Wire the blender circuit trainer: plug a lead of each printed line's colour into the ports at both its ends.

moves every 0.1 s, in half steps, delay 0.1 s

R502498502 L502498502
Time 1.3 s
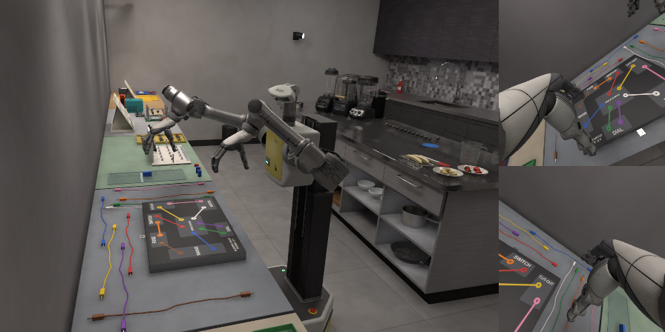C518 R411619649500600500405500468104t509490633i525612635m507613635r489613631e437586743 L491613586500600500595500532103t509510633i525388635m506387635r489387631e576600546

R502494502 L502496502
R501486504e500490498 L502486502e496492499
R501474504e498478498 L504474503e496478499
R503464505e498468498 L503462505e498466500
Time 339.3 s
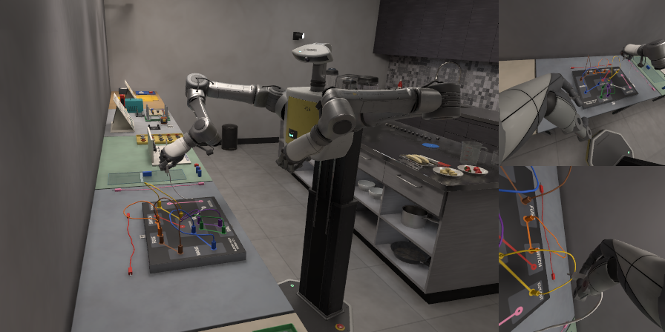C518 R430627614445573540441500419001t518538622i519562623m507549567r489547560e446553692 L542589525508573568592469523014t516471622i518428624m507453580r489457571e646536524

R616528474518466524500t503532483
R595574479510482514500t503532483e509560416
R563610487505492505500t503532483e513584427
R538626493t503532483e516598444
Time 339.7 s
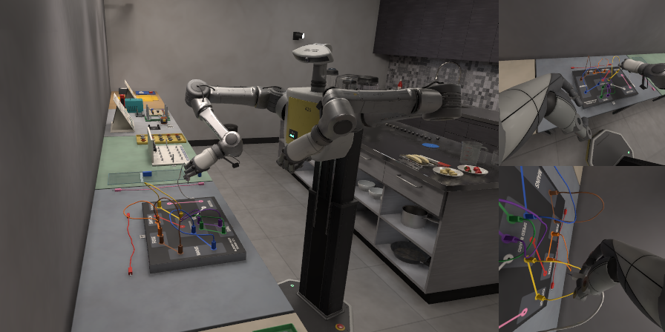C518 R448636609431563536455501411001t518538622i519562623m507549567r489547560e448559680 L542588525507573568592469523014t516471622i518428624m507453580r489457571e646536524

R520630500500500500500t503532483e514596466
R512618502t503532483e517586475
R508584503t503532483
R504554503t503532483
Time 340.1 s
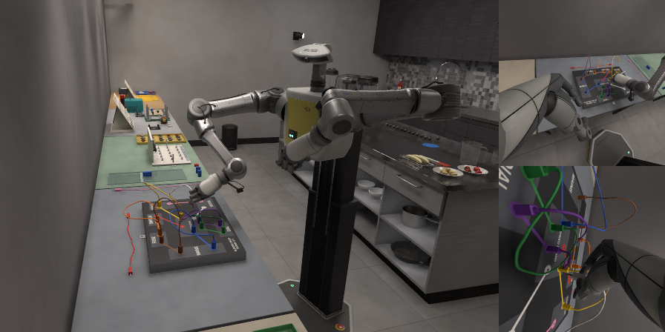C518 R452662609430562536455502411001t518538622i519562623m507549567r489547560e451579671 L542588525507573568592469523014t516471622i518428624m507453580r489457571e646536524

R502532502t503532483
R502520502t502527486i506473482
Rt502522490i505477486m500501498r500501498
Rt502517493i504482490
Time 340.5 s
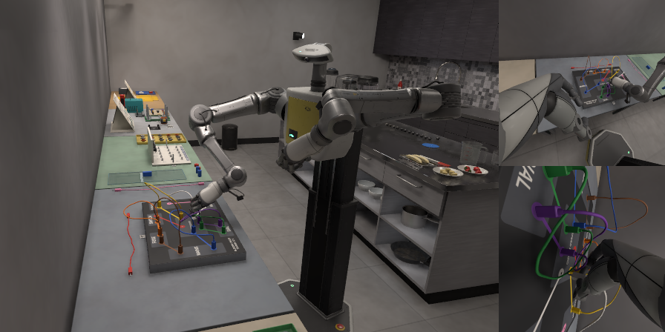C518 R452669608430562536455502411001t518538622i519562623m507549567r489547560e453585670 L542588525507573568592469523014t516471622i518428624m507453580r489457571e646536524

Rt501515495i503484492m500500499r500500499
Rt501515494m500499501
Rt501515494r500500501
Rt501515494
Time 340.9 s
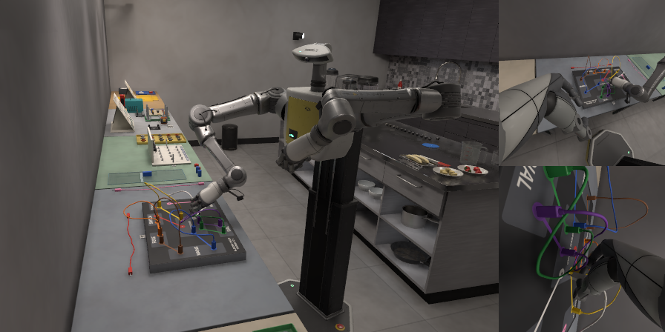C518 R452669608430562536455502411001t518538622i519561624m507549566r489547559e453586670 L542588525507573568592469523014t516471622i518428624m507453580r489457571e646536524

Rt501515494m500500501
R499498504t501515494r500499501
Rt501515494
Rt501515494
Rt501515494
